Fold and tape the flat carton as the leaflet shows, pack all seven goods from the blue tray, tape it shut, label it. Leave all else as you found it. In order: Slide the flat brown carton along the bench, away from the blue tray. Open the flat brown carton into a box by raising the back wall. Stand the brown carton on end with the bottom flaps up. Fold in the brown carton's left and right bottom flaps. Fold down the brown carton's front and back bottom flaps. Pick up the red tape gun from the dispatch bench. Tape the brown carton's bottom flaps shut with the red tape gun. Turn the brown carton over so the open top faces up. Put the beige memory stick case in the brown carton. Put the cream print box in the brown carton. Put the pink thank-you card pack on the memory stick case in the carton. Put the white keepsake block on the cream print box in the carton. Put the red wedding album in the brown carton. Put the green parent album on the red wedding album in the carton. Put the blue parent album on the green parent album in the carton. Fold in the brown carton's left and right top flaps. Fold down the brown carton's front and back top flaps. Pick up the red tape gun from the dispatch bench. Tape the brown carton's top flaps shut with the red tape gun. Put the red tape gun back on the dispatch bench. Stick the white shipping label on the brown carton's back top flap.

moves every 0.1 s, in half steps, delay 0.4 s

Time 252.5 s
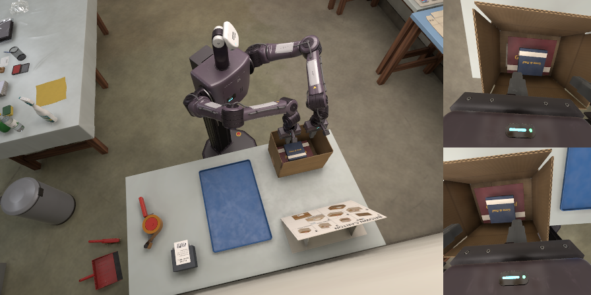C563 R559809412504600493402502480000e486717399 L592808418499600492402497480000e584723497

hold
hold
R492498503
hold
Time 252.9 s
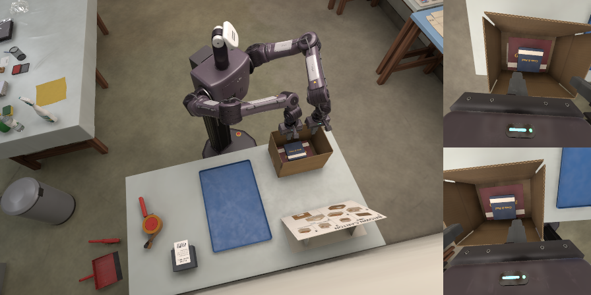C563 R559802412503600493402502480000e485714401 L592802418499600492402497480000e582720497

L496498501
hold
hold
hold
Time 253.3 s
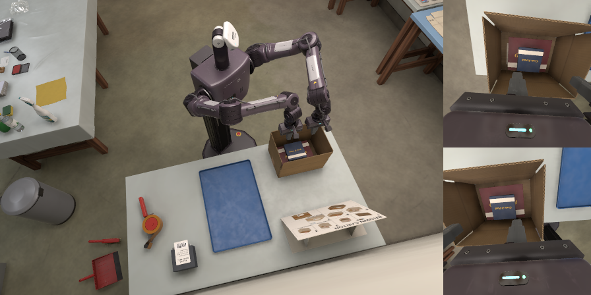C563 R559802412503600493402502480000e484714401 L592802418499600492402497480000e582720497

B504503494
R496498499 B514507481
B524512466
B532515455
